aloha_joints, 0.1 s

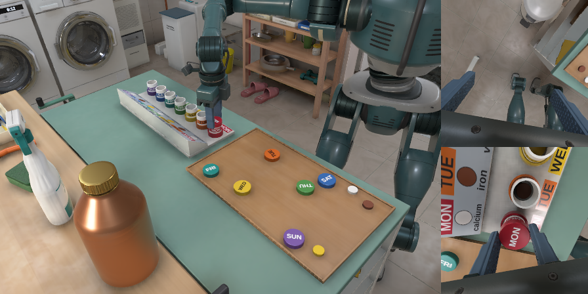R joints 104 90 -112 115 -94 84 -70, 346 -435 62, 0 -1 -100, -100 -8 0, 42. L joints 115 51 -98 101 -72 98 -130, 446 243 235, 0 0 -100, 0 -100 0, 110. Torso joints 333. Base. Camera 1046 -31 596, -69 -38 -62, -45 89 -5
[2.008, 0.891, -1.715, 1.764, -1.263, 1.713, -2.265, 1.00, 1.824, 1.579, -1.951, 2.008, -1.639, 1.463, -1.220, 0.38, 0.333, 0.000, 0.000, 0.000]

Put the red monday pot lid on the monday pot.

[2.009, 0.891, -1.715, 1.764, -1.263, 1.713, -2.265, 1.00, 1.821, 1.579, -1.953, 2.009, -1.641, 1.459, -1.220, 0.43, 0.333, 0.000, 0.000, 0.000]
